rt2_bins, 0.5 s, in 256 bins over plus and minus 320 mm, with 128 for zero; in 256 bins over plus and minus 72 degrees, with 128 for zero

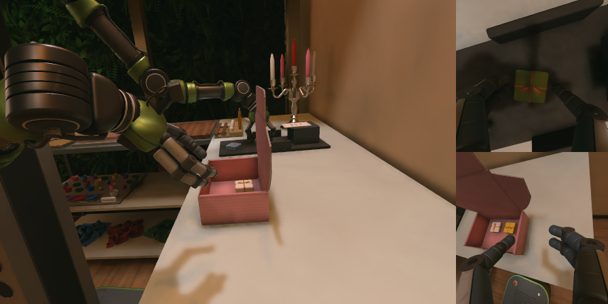R 557 -196 185, 60 39 -70, 32 -92 -23, 54, tips 0 -36 145, 12 35 146, -12 35 146. L 643 504 33, 4 20 -98, 97 -22 0, 67, tips 0 43 145, 12 -41 147, -12 -41 147. Base. Camera 671 -584 331, -16 94 -31, 99 14 -8

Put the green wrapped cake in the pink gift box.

0 128 128 128 128 128 128 144 128 128 128 128 128 128 128 128 128 128 128 128 128 128 128 141 128 126 128 128 130 128 128 130 128 128 128 128
